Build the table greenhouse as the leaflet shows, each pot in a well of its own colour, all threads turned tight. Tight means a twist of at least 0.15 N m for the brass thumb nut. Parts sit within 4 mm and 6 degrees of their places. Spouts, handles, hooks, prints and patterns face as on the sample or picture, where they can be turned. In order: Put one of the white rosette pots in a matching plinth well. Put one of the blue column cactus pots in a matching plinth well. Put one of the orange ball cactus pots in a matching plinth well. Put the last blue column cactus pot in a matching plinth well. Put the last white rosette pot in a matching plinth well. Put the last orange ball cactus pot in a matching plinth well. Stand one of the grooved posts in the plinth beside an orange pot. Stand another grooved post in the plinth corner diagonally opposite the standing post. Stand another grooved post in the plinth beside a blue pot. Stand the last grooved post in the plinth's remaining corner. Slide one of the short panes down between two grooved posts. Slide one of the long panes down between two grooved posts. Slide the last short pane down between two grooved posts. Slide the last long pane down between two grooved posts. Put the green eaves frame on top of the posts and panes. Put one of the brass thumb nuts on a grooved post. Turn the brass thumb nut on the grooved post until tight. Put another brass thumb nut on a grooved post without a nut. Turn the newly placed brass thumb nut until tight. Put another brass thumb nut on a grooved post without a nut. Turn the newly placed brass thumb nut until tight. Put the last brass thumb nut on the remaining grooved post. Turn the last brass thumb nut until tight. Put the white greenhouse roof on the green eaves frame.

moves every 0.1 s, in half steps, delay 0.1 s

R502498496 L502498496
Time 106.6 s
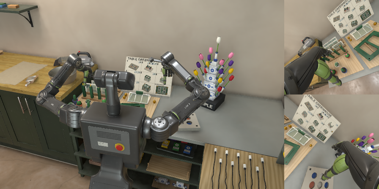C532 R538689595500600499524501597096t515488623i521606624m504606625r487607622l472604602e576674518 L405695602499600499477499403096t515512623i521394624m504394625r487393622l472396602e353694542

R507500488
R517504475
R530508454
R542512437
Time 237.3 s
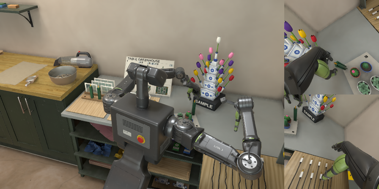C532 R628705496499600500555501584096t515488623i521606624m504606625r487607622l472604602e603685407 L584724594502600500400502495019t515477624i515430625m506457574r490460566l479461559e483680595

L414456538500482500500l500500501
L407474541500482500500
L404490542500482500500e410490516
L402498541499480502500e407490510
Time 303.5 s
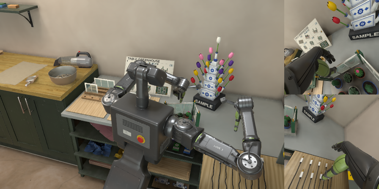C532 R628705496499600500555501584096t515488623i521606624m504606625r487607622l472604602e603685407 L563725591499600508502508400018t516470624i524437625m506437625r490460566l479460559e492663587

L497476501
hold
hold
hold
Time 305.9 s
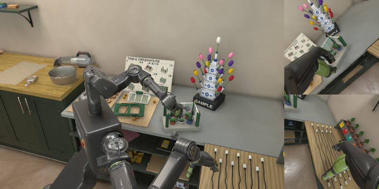C532 R559705417499600500590501544096t515488623i521606624m504606625r487607622l472604602e492685353 L550723532503600508452508413018t516470624i524437625m506437625r490460566l478461559e486662564

hold
L497498501
hold
hold
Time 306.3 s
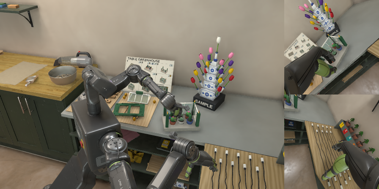C532 R558705417499600500590501545096t515488623i521606624m504606625r487607622l472604602e492685353 L549723532504600507452508413018t516470624i524437625m506437625r490460566l478461559e486662564

L497498503
L492492518
L486488538
L479488560498498499500
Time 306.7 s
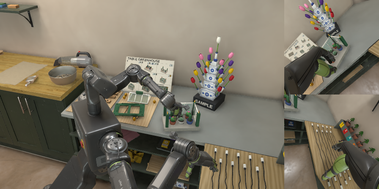C532 R558705417499600500590501544096t515488623i521606624m504606625r487607622l472604602e492685353 L548722536504600508452508413018t516470624i524437625m506437625r490460566l478461559e484662567

L473492580
L467496593500498500500e447496562
L463500597499498502500e441496562
L460502600499496502500e437502562
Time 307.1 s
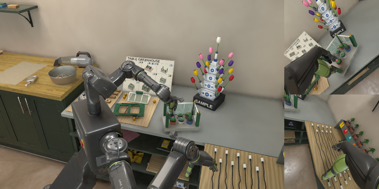C532 R558705417499600500590501545096t515488623i521606624m504606625r487607622l472604602e492686353 L542721554503600507453507412018t516470624i524437625m506437625r490460566l478461559e473661581

L455502600e430506562
L454502598500498500500e426508557
L450502596499498502500e423510552
L448502597499496502500e419512548
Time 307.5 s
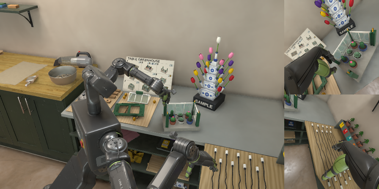C532 R558705417499600500590501545096t515488623i521606624m504606625r487607622l472604602e491685353 L532722575502600506455506411018t516470624i524437625m506437625r490460566l478461559e457663593

L446502597e417516543
L443504593498498499500e414518538
L439504592498498499500e413518530
L437504591500496500500
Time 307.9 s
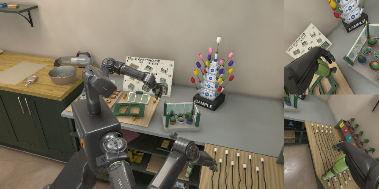C532 R558705417499600500590501545096t515488623i521606624m504606625r487607622l472604602e491685353 L520723596502600505456505410018t516470624i524437625m506437625r490460566l478461559e438667602

L435504587
L431502586500498500500
L430504583499496502500
L427504580499496502500e419524502
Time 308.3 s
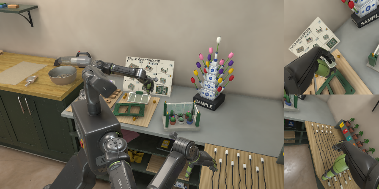C532 R558705417499600500590501545096t515488623i521606624m504606625r487607622l472604602e491686353 L508724612502600504458505409018t516470624i524437625m506437625r490460566l478461559e423672605

L423504578e416526497
L420504577500498500500e416530493
L417504571498496499500
L416504569498496499500
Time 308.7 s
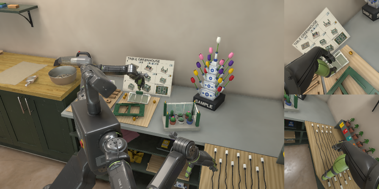C532 R558705417499600500590500545096t515488623i521606624m504606625r487607622l472604602e491685353 L489725631501600503460503408018t516470624i524437625m506437625r490460566l478461559e401680604

L413504567499496502500
L412504563
L410504559500496500500
L407504554
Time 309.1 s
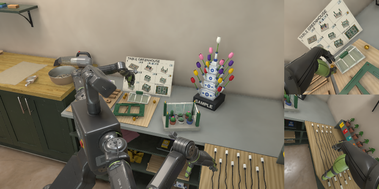C532 R558705417499600500590501545096t515488623i521606624m504606625r487607622l472604602e491685353 L470726644501600503462503407018t516470624i524437625m506437625r490460566l478461559e387688599

L406506553499498502500
L405506551499498502500
L404504546499496502500e457538469
L402504541
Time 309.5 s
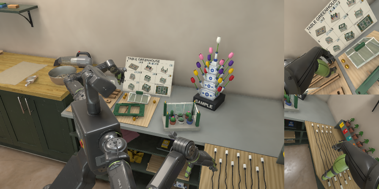C532 R557705417499600500590500545096t515488623i521606624m504606625r487607622l472604602e491685353 L449728655500600502464502407018t516470624i524437625m506437625r490460566l478461559e376695592

L403504539498498499500
L399504538498498499500
L398504535499496502500
L398504530e478522475
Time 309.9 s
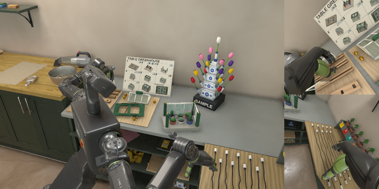C532 R557705417500600500590500545096t515488623i521606624m504606625r487607622l472604602e491685353 L426729664500600501466501406018t516470624i524437625m506437625r490460566l478461559e369701586

L399504529499498502500e482522477
L398506526e484518480
L399508522500498500500e486512483
L407512519500496500500e487510484
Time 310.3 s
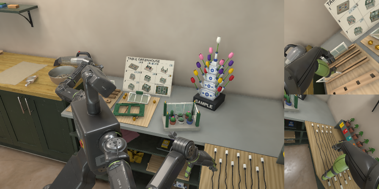C532 R557705417500600500590500544096t515488623i521606624m504606625r487607622l472604602e491685353 L404730669500600500467500405018t516470624i524437625m506437625r490460566l478461559e366705582

L418518515e490510487
L440522509499498502500
L463522506
L486512503
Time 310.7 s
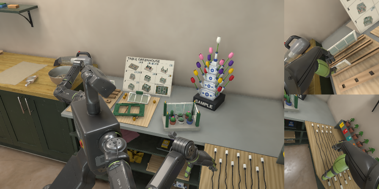C532 R557705417500600500590500545096t515488623i521606624m504606625r487607622l472604602e491685353 L389735672500600499469499405018t516470624i524437625m506437625r490460566l478461559e364706580

L497504501
hold
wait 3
L504498500
L507498499
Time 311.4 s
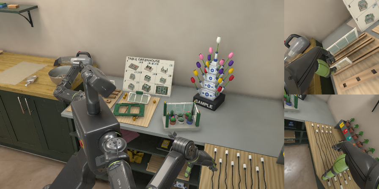C532 R557705417500600500590500545096t515488623i521606624m504606625r487607622l472604602e491685353 L389736672500600499469499405018t516470624i524437625m506437625r490460566l478461559e364707579

hold
hold
hold
L502512501
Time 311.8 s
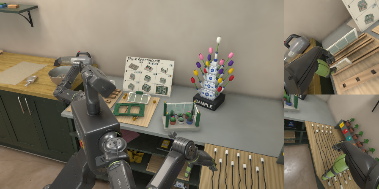C532 R557705417500600500590500545096t515488623i521606624m504606625r487607622l472604602e491685353 L389736672500600500469499405018t516470624i524437625m506437625r490460566l478461559e364707579

L502526501501498503500
L502530501
L504526502
L504516502
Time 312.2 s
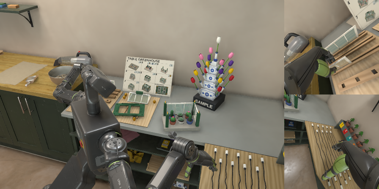C532 R557705417500600500590500545096t515488623i521606624m504606625r487607622l472604602e491685353 L389741672498600500470499405018t516470624i524437625m506437625r490460566l478461559e364708578

hold
L503498499
hold
Lt499495500i500505500m500505500
hold
